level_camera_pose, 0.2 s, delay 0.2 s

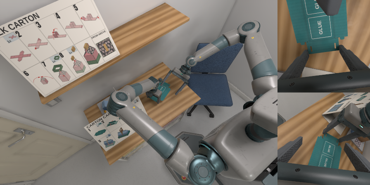R 137 935 519, -57 69 -44, -81 -41 42, 128. L 8 1025 479, 0 100 0, 81 0 -58, 93. Base. Camera 1100, -10 88 47, 99 11 0
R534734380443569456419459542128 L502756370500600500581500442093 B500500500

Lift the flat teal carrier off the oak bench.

R526745377435562457426460554128 L507756367500600500581500442087
